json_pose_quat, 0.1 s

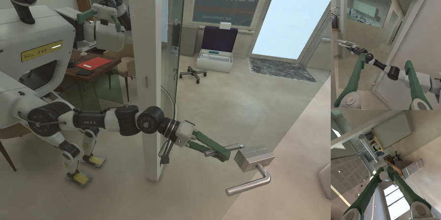R 1040 -191 1019, 97 -3 -25, -23 31 -92, 9. L 494 35 1296, 45 -89 -12, -86 -46 21, 124. Camera 957 -523 1422, -24 74 -63, 94 33 3
{"right": {"position": [1.040, -0.191, 1.019], "rotation": [0.492, -0.455, 0.644, -0.368], "gripper": 0.009}, "left": {"position": [0.494, 0.035, 1.296], "rotation": [0.407, 0.676, -0.320, 0.525], "gripper": 0.124}}

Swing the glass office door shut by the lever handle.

{"right": {"position": [1.023, -0.173, 1.019], "rotation": [0.500, -0.471, 0.634, -0.356], "gripper": 0.000}, "left": {"position": [0.492, 0.035, 1.296], "rotation": [0.407, 0.675, -0.320, 0.526]}}
